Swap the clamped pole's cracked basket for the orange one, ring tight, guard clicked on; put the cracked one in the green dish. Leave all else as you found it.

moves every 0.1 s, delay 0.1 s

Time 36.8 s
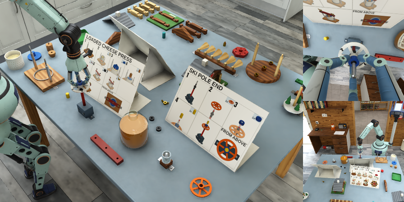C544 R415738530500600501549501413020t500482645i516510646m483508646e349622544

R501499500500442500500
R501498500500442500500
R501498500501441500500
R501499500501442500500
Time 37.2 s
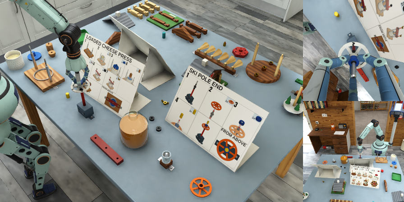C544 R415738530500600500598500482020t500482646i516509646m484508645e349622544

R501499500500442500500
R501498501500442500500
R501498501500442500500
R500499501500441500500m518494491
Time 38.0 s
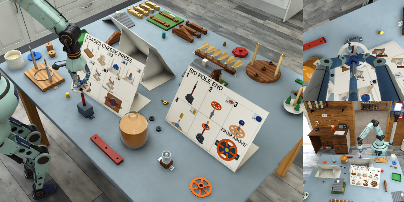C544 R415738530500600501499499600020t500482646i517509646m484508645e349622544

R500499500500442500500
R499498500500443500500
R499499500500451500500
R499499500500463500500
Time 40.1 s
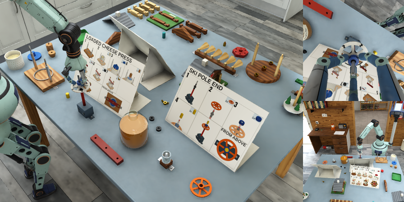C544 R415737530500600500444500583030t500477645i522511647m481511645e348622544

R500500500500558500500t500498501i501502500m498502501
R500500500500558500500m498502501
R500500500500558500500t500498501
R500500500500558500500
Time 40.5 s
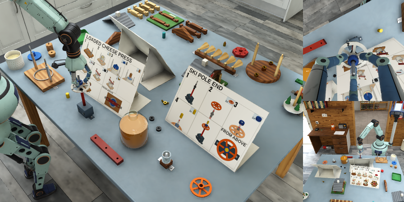C544 R415737530500600500527499596035t500475646i523513647m478513646e348622544

R500500500500558500500m499500500
R500500500500557500500
R500500500500558500500
R500500500500559500500
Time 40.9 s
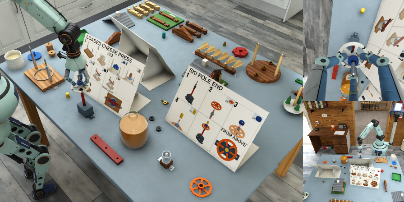C544 R415737530501600500591499541036t500474647i523513647m477513646e348622544

R500500500500559500500
R500500500500559500500
R500500500500558500500
R500499500500558500500
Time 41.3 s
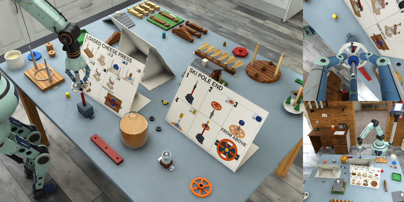C544 R415737530500600500589500454036t500474647i523513647m477513646e348622544

R500499500500558500500
R500500500500558500500
R500500500500558500500
R500500500500558500500
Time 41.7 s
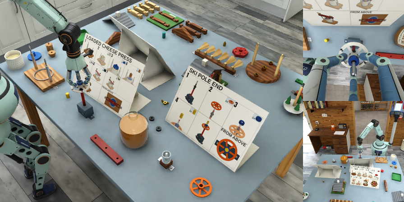C544 R415737530500600501521500402036t500474647i523513647m477513646e348622544

R500500500499557500500
R500500500499558500500
R500500500500559500500
R500500500500559500500
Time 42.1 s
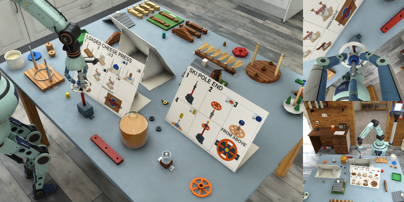C544 R415737530500600500438500421036t500474647i523513647m477513646e348622544

R500500500500556500500
R500500500499548500500
R500500500499537500500
R500500500500521500500
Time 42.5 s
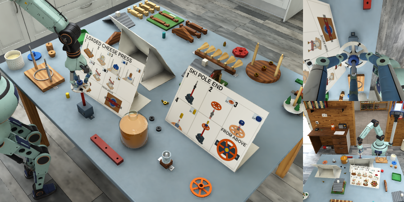C544 R415737530500600500401500487036t500474647i523513647m477513646e348622544

hold
R500500500500501500500
hold
Rt500506500i495497500m505497500
Rt500503500i498499500m502499500
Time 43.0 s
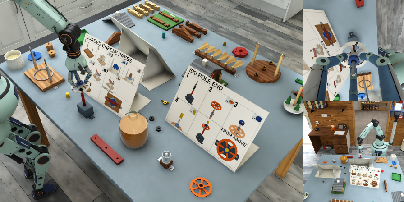C544 R415737530500600500400500499036t500474647i523513647m477513646e348622544

R500500500500499500500t500506498i492495497m508496497
Rt500505500i495498500m504498500
R500499500500497500500
R500499500500485500500t500499500i500501500m499501501
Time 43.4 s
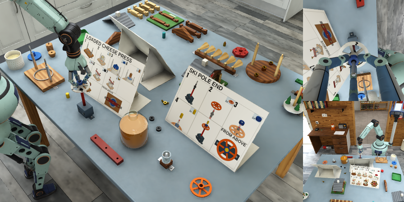C544 R415737530500600500400500498024t500480646i518510646m483510646e348622544

R500500500500470500500t500504497i493495495m506496496
R500501500500456500500t500510494i486490491m514492492
R500500500500447500500t500513494i483488490m517491490
R500499500500443500500
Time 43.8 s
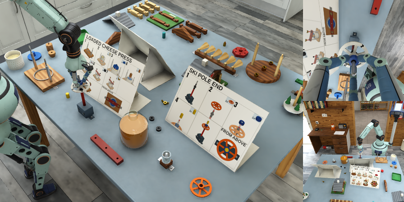C544 R415737530500600500414500449021t500481645i516510645m484509645e348622544

R501499500501442500500i485489491
R501499500501442500500
R500499500500442500500
R500499500500442500500
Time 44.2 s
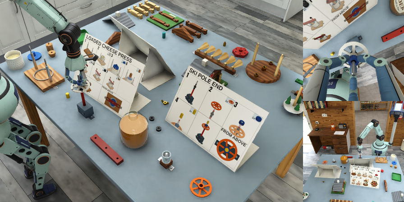C544 R415737530500600500484500401021t500482645i516510645m484509645e348622544

R501499500500441500500
R501499500500442500500
R500499501500442500500
R500499501501442500500
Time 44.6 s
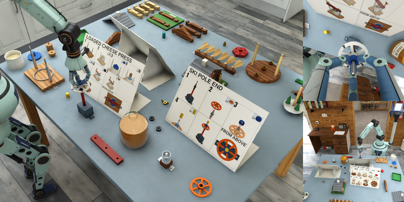C544 R415737530500600500566500425021t500481645i516510645m484509645e348622544

R500499500501442501500
R500500500500441500500
R500500501500442500500i486489491m517493491
R500499501500442500500
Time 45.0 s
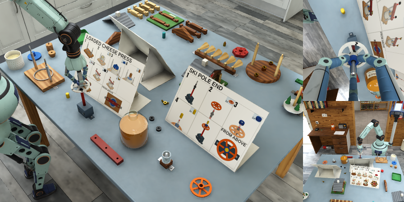C544 R415737530501600500600499503021t500481645i516510645m484508645e348622544

R500499501500441500500
R500499501500442500500
R500500500500442500500
R500500500500442500500
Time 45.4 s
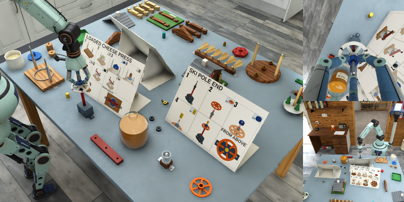C544 R415737530500600500561499579021t500481645i516509645m485509645e348622544

R500499500500441500500
R500499500500442500500
R500500500500442500500
R500500500500442500500
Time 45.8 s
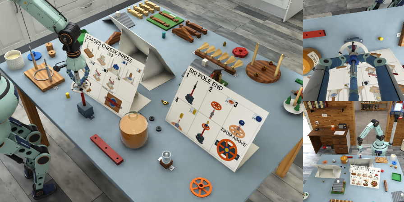C544 R415737530500600500478500597021t500481645i517509645m485509645e348622544

R500499500500443500500m515492492
R500499500500451500500
R500500500500463500500
R500500500500479500500
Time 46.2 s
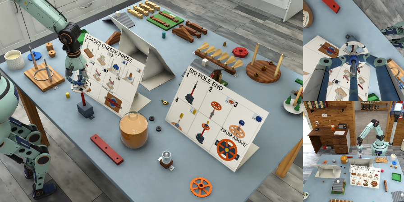C544 R415737530500600500416500554021t500481645i517509645m485509645e348622544

Rt500510496i488491494m512493494
Rt500508496i490493495m509495495
hold
Rt500508497
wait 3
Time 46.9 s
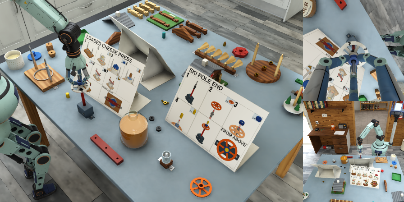C544 R415737530500600500410500543021t500481646i517509645m485509645e348622544

hold
R500501500t500504498i495496498m505497498
R500501500500503500500t500499500i499500500m501500500
R500501500500515500500t500498500i502501500m498501500
R501501500500529500500t500496500i503502500m496502500
R501500500500543500500i503502500
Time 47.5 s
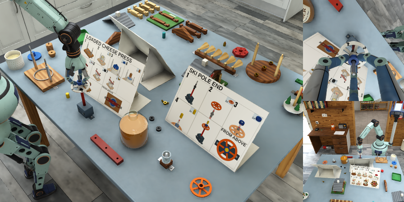C544 R415737530500600500418500557025t500479646i519510646m484511645e348622544

R500500500500553500500
R500500500500557500500t500498500
R500500500500558500500i501501501m498501501
R500500500500558500500t500498501m497501501
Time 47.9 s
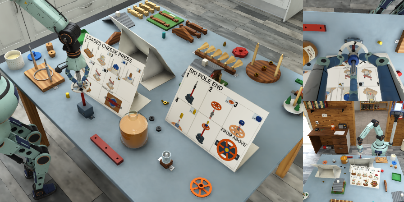C544 R415737530500600500483500599031t500476646i521511646m481512645e348622544

R500500500500559500500t500498501i501502500
R500500500500557500500i501501500m498501501
R500500500500558500500
R500500500500559500500
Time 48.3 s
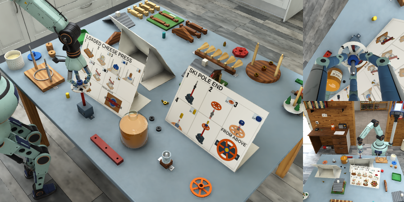C544 R415737530501600500566499576035t500474647i522513646m478513646e348622544

R500500500500558500500
R500500500500558500500
R500500500500559500500
R500500500500559500500
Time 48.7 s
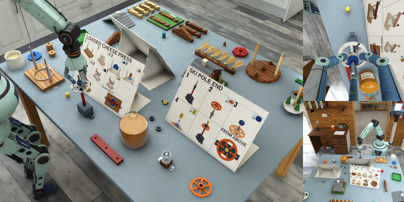C544 R415737530500600500600500497036t500474647i522513646m478513647e348622544

R500500500500558500500
R500500500500559500500
R500500500500558500500
R500500500500558500500
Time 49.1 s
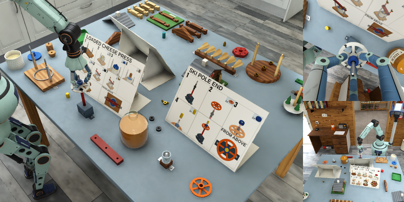C544 R415737530500600500561500421036t500474647i522513646m478513647e348622544

R500500500500558500500
R500500500499558500500
R500500500499558500500
R500500500500559500500
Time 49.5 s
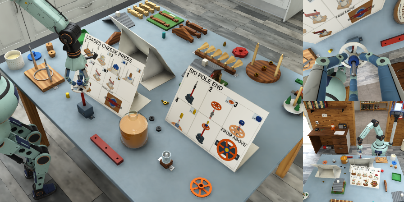C544 R415737530500600500478500402036t500474647i522513646m478513647e349622544

R500500500500559500500
R500500500499558500500
R500500500499556500500
R500500500500549499500
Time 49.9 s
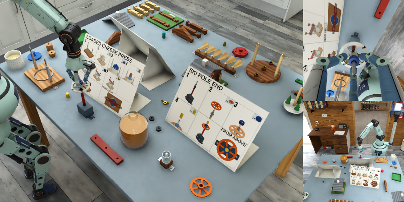C544 R415737530500600500411500455036t500474647i522513646m478513647e349622544

R500500500500537500500
R500500500500521500500
R500500500
hold
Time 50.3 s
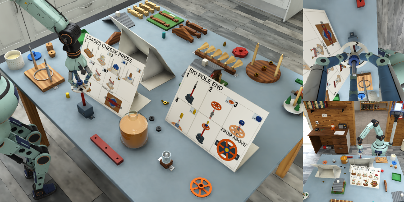C544 R415737530500600501400500499036t500474647i522513646m478513647e348622544

hold
Rt500511500i491495500m509494500
Rt500504498i495497498m505497498
Rt500504500i497498500m504498500
R500500500500497500500t500503500i499500500m503499500
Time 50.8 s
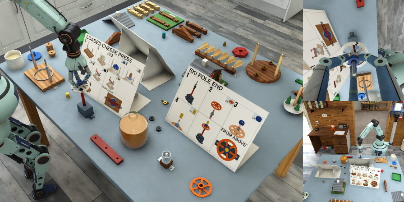C544 R415737530500600500400500499025t500480646i518510647m482510647e348622544

R500500500500484500500t500506498i492496497m507496497
R500500500500470500500t500511495i486492493m513492493
R500500500500457500500i486491493m514493493
R500499500500447500500t500510496i486491493m514493493
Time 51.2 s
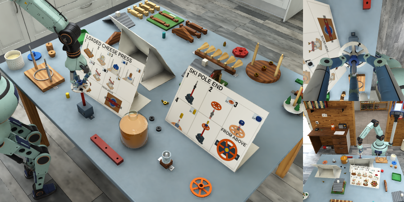C544 R415737530500600500403500475022t500482646i517511646m483509646e348622544

R500499500500443500500t500511495i485490492m516492491
R500499500500442500500t500513494i484489490m518491490
R500499500500442500500i483488490m519491490
R501499500500442500500
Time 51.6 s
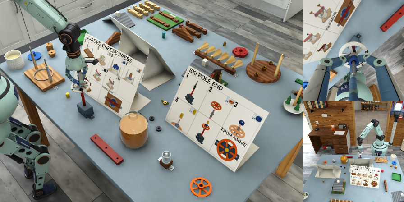C544 R415737530500600500454500411021t500482646i516510646m484508646e348622544

R501499500501442500500
R501499500501442500500
R501499500500441500500
R501499500500442500500
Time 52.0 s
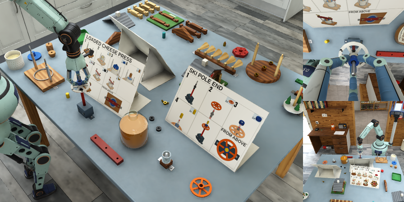C544 R415737530500600501538500408020t500482646i516510646m483508646e348622544

R501499500500442500500
R501499500500442500500
R501499500500442500500i485489491m519492490
R501499501500442500500
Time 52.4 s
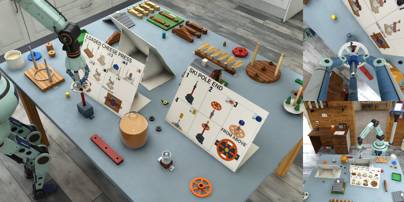C544 R415737530500600500596500471020t500482646i516509646m484508646e348622544

R501499501500441500500
R501499501500442500500
R501499501501442500500
R500499501500442501500
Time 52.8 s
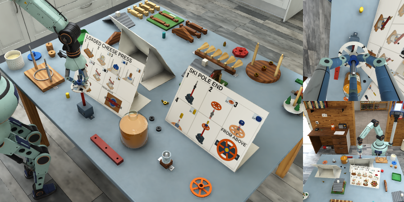C544 R415737530501600500583500555020t500482646i516509646m484508646e348622544

R500499500500441500500
R500499501500441500500
R500499501500442500500
R500500500500443500500
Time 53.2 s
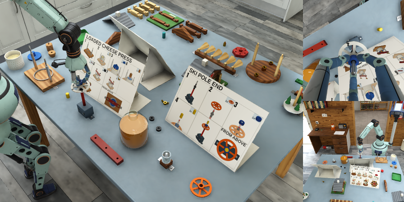C544 R415737530500600500510500600020t500481646i517509646m484508646e348622544

R500499500500441500500
R500499500500443500500
R500500500500452500500
R500499500500462500500
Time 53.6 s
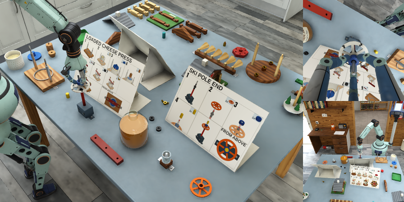C544 R415737530501600500431500572020t500482646i517509646m485509646e348622544

R500499500500479501500
Rt500512494i485491492m514493492
Rt500510496i488493494m512495494
hold
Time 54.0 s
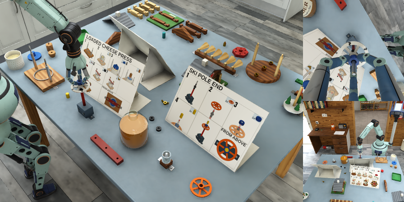C544 R415737530500600500410500543020t500482646i517509646m485509646e348622544

Rt500507497i491494496m509496496
Rt500503499i497498499m503498499
R500500500500503500500t500499500i501500500m499500500
R500500500500514500500t500497500i502501500m497501500
R500500500500528500500t500495500i504502500m496502500
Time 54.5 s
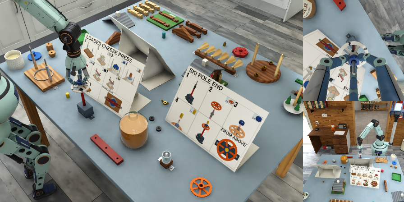C544 R415737530500600500412500547024t500480646i519510647m483510646e348622544

R500500500500542499500t500493500i505504500m494503500
R500499500500550499500t500495500i503503500
R500499500500555500500
R500500500500555501500
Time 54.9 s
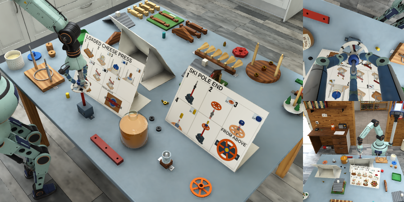C544 R415736530501600500459500591036t500474646i523513647m478513646e348622544

R500500500500555500500
R500499500500556500500
R500499500500556500500
R500500500500555500500
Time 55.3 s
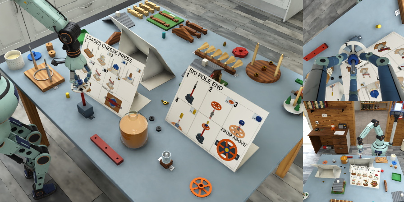C544 R415736530500600500541499591036t500474646i523513647m477513646e348622544

R500500500500555500500
R500499500500555500500
R500499500500554500500
R500499500500553500500
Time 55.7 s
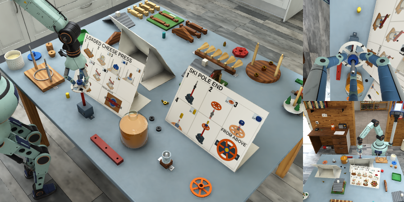C544 R415736530500600500595499531036t500474646i523513647m477513646e348622544

R500500500500547500500
R500500500500536500500
R500500500500520500500
hold
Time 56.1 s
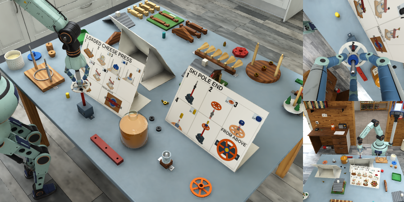C544 R415736530500600500595500470036t500474646i523513647m477513646e348622544

hold
Rt500505500i494497500m505497500
Rt500503500i498499499m502499499
R500500500500499500500t500505498i492496497m507496497
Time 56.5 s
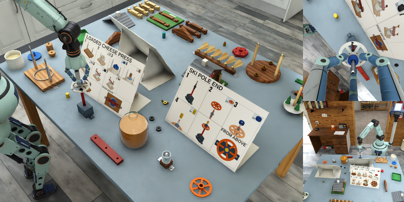C544 R415736530500600500595500468032t500476646i521512647m479512647e348622544

R500500500500497500500t500504500i495497500m504498500
R500500500500486500500i497498501m502499501
R500500500500472500500t500500501i503501501m497502501
R500500500500458500500t500502498i496497497m505498497
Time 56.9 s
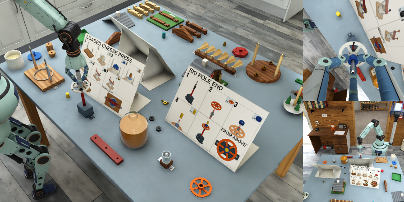C544 R415736530500600500599500483025t500479647i517510647m481510646e348622544

R500500500500449500500t500507496i489494494m511494494
R500500500500446500500t500511495i485492492m515491493
R500500500500445500500i487492493m513493494
R500499499500445500500
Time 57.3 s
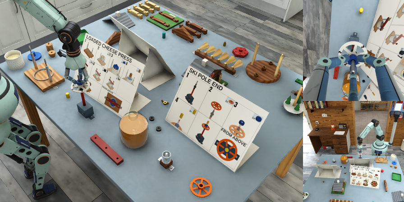C544 R415736530500600500583499556021t500480645i515509645m483509645e348622544

R500499499500445500500
R501500500500445500500
R501500500500445500500
R501500500500445500500
